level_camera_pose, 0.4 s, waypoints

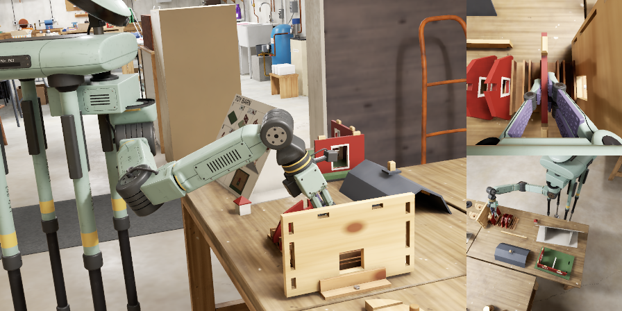R 179 497 1243, 44 89 12, 27 -1 -96, 8. Base. Camera 614, -2 26 97, 100 7 0
R545624561544589512527499404008 B500500500

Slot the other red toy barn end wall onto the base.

R546609564544589512527499404000
